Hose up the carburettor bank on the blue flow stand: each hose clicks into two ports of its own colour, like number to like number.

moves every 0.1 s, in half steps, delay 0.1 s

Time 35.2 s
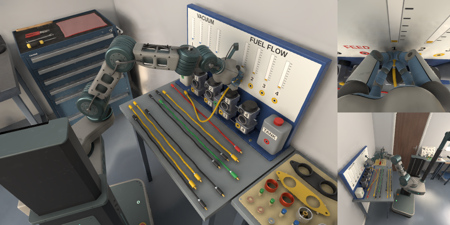C543 R561643448562566543502553416008t500491658i510500659m500518656r485500656e452589418

R497502497t500484500i514500500m500505502r491500502
R491506495500502500500t500490501i511500501m500506502r491500502
R487508495501504497500t500494501i508500501r493500501
R483508492501504497500m500503500r497500500
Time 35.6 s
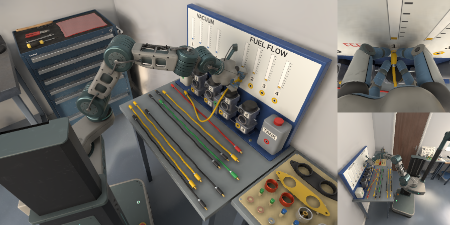C543 R559643447563565543502554416029t500476657i523500658m500524658r476500658e450589418

R483508490501504497500t500500499i501500500r501500500
R490506491t500501500i499500500m500499500
Rm500498500
Rt500502501i498500500
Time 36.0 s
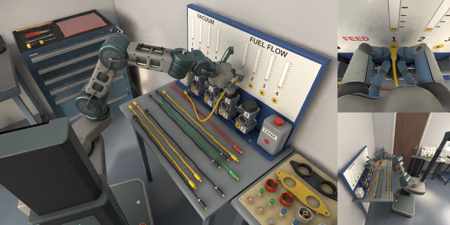C543 R557645445565564542501554416031t500475657i525500658m500525658r476500658e447587418

Rt500505500i494500500m500494500r506500500
Rt500506500m500494500
Rt500506500i494500500m500494500r506500500
Rt500506500i494500500m500494500r506500500
Rt500506500i494500500m500494500r506500500
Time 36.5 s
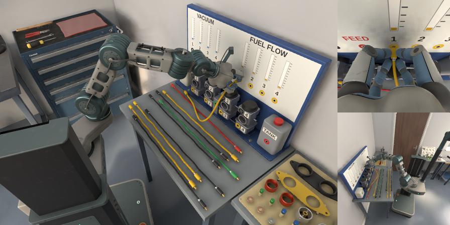C543 R557645445565564542501554416019t500481658i520500658m500519658r481500658e447587418

Rt500506499i494500499m500493499r506500499
Rt500506500i494500500m500492499r508500499
Rt500506500i494500500m500497499r504500499
Rt500503500i495500500m500497498
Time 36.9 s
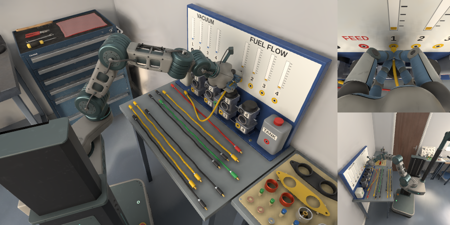C543 R557645445564564542500554416009t500489658i512500658m500517660r484500660e447587418

Rt500500499i493500499
Rt500503498i496500498m500493497r506500497
Rt500508496i490500494m500486494r514500494
Ri490500494
Rr513500494
hold
